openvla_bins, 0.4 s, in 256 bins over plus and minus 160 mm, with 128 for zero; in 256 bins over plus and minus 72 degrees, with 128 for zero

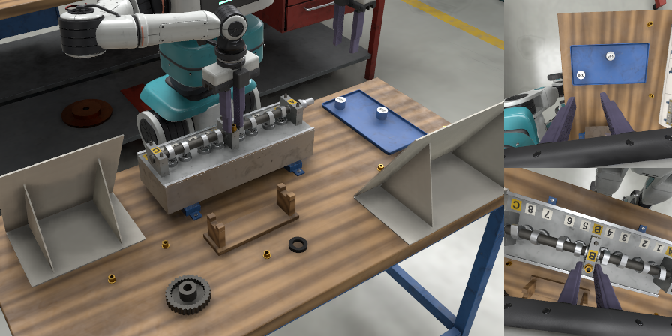R -45 -104 1457, 1 78 62, 76 -41 51, 23. L 251 -332 1649, 0 78 62, 64 48 -60, 50. Base. Camera 995, 0 -78 -62

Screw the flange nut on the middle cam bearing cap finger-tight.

128 128 128 128 95 101 0 128 128 128 128 128 128 99 128 128 128
